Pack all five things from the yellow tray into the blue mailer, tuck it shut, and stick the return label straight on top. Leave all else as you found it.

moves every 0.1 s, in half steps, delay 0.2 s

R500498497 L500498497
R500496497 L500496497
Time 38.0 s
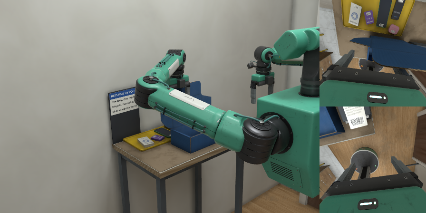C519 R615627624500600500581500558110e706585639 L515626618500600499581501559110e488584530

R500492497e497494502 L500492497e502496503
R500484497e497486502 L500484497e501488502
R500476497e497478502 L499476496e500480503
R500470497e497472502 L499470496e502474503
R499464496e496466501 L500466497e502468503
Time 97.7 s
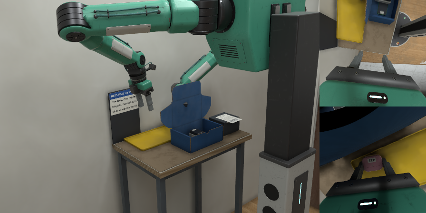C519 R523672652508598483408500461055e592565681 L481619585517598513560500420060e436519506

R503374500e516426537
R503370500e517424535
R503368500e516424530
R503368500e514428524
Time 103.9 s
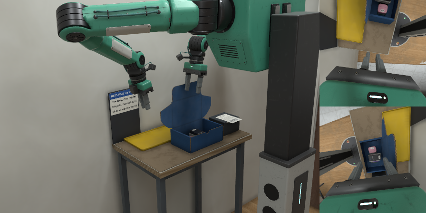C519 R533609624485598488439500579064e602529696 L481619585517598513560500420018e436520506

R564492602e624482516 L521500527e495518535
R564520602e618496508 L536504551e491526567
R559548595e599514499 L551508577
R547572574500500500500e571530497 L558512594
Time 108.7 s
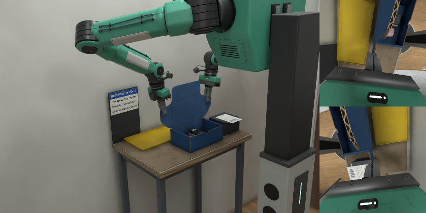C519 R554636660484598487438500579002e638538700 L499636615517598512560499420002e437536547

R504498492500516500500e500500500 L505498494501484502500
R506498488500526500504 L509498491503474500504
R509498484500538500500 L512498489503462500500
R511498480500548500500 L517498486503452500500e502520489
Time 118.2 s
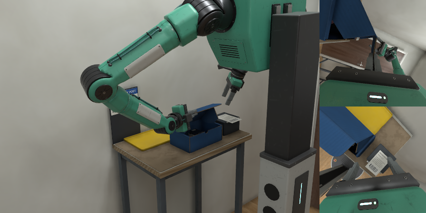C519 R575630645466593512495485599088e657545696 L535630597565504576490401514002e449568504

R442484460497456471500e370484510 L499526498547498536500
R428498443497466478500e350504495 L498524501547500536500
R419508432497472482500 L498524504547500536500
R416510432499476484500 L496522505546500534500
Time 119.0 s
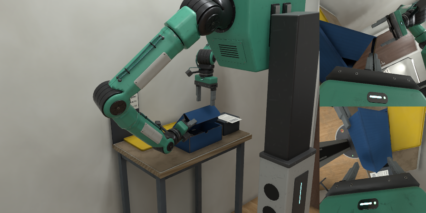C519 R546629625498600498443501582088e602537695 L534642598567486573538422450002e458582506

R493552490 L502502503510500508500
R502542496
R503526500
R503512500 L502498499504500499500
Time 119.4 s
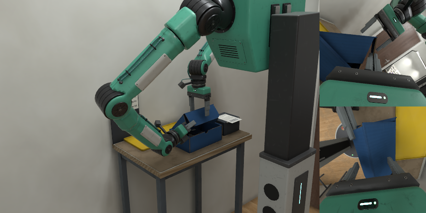C519 R541640620502600498438503579088e590545689 L534643599569485571545432442002e459584508

hold
hold
hold
L503498498502500499500
hold
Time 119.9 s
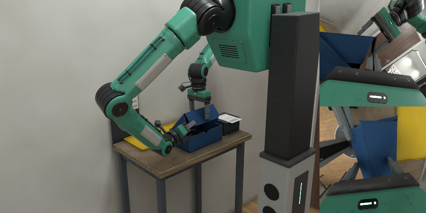C519 R541642620502600498438503579088e590548688 L533643599569484571545433442002e459584508

R504498499 L503496498
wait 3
R501496502499500498491 L502498499502500499514
L500498497
R500494503 L493498483
R500496503498500501497 L480500468503500500500
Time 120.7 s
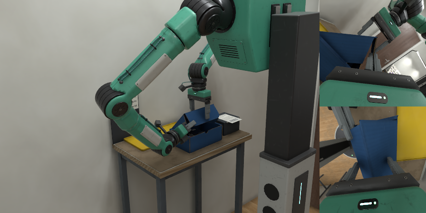C519 R541642620502600497438504579084e591547688 L534643599569484571545432442002e459584508

L463504458502502503500
R503500500500500500500 L450508460503504508500
L444506490507510520500
L445502529510520535500
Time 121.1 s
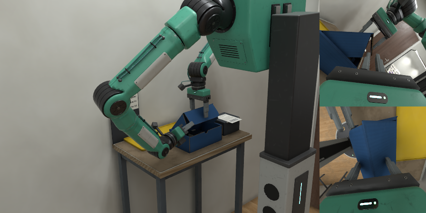C519 R540641621502600496438504579077e591547689 L529643593569484571545433441016e458581505

L439502560512528548500
L434502573515532556500
L430502578516532557500
L429504579517532559500e465450593
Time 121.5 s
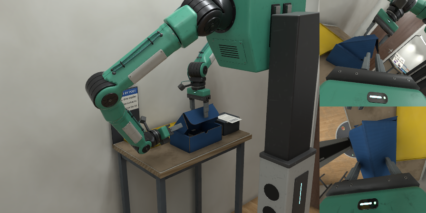C519 R540641621503600496438504579077e591547689 L516645597580497560550449430016e451574510

L439510584516532557500
L460518589515530556500
L499534593512526548500
L535546588508520536500
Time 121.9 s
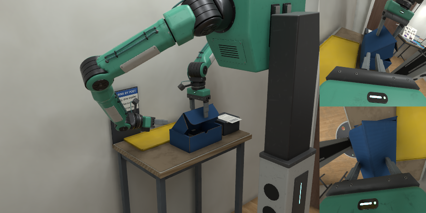C519 R540641621503600496438505579077e591547689 L500646615587527540546480413016e444564529

L554552560506512523500
L558552530504504512500
R502500499 L548544506501500504500
L535532495
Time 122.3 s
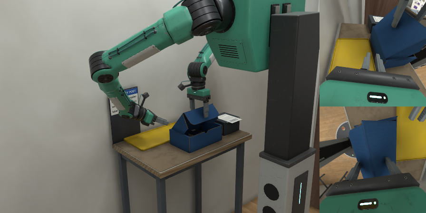C519 R540641621503600496438505579076e591547689 L504656633583548529534498406016e448564550

L520516493
hold
hold
L502498499
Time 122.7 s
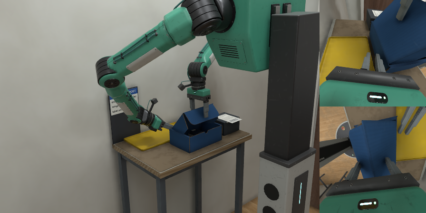C519 R540641621503600496438505579076e591547689 L511663633582550529534499406016e452570553

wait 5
L500498500
hold
hold
hold
R500506503511500509493e489498495 L502498499501500502518
R498512504521500517500
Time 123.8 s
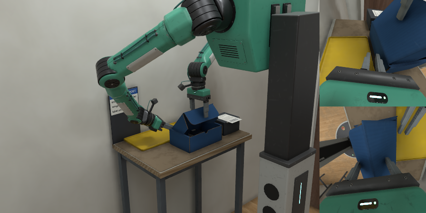C519 R540641621503600496438505579076e591547689 L511663633582550529534499406016e452570553

R497514502524500520493
R497514502524500520500
R500512500520502515493
R503512498515502511500
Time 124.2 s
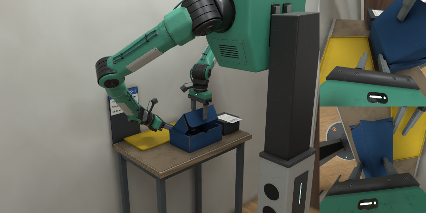C519 R540643622493599508439489578063e588548687 L511663633581550530534500406034e451570553

R505514494514500512497
R505516494516500513500
R507518493518500515500
R507520493518500515500
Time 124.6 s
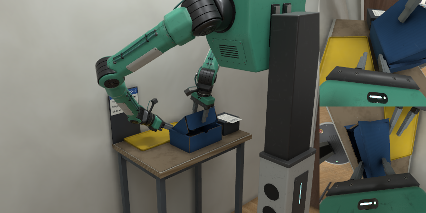C519 R540646621483596521441473576055e586552684 L511663633581550530534500406034e451570553

R505520494518500515500e498538480
R505518494516500513500e511548480
R504514495512500511500e511540485
R503512498509500506500e505524489
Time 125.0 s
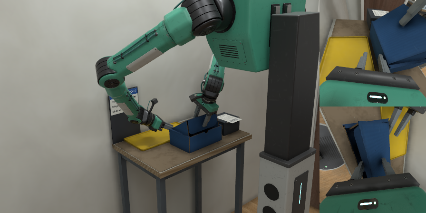C519 R541650620473590534445457571055e584559679 L511663633581550530534500406034e452570553

R503506498505500504500e508516494
R502504499e514516500
Re511510502
hold
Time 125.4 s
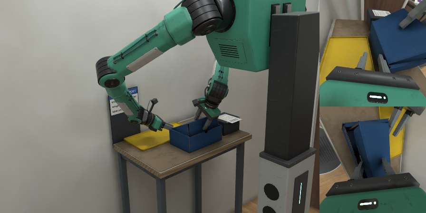C519 R541652620468586541447449568055e586566677 L511663633581550530534500406034e452570553

hold
R503500498493500493511 L504498499500500500494
R507500495485500489500 L502498499
R507500495476500483500 L489492495
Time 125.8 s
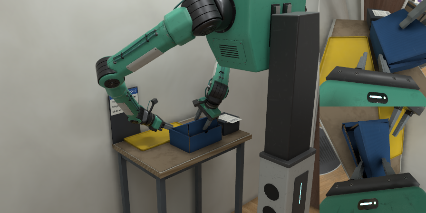C519 R541652620468586541448448568055e587567677 L511663633581550530534500406034e451570553

R510500493472500478500 L475482486500498500500
R510502493468500476500 L462466470
R510504493467500474500 L455452456500498500500
R508504494468500476500e514476520 L455442443500496500500
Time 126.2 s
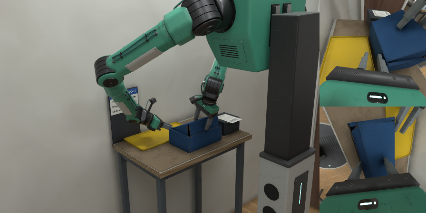C519 R542652618479594527442466574066e590564680 L509662632581550530535500406028e450568551

R508504494468500476500 L467442432501492502500
R507506495471500476500 L493450424500484503500
R505510497473500480500 L521462422500476503500
R503516498480500485500 L538474429502472503500
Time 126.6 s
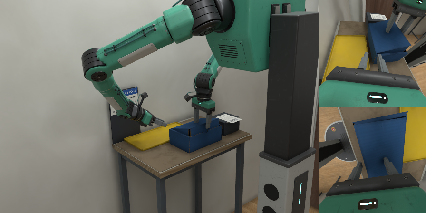C519 R543653617497600504439494579066e593560684 L499651620580550533538500408028e442558536

R503520498485500489500 L544484437503472505500
R503516500491500494500 L538490454501478504500
R503506500496500498500 L525494470500486503500
R503502500 L514498485500492500500
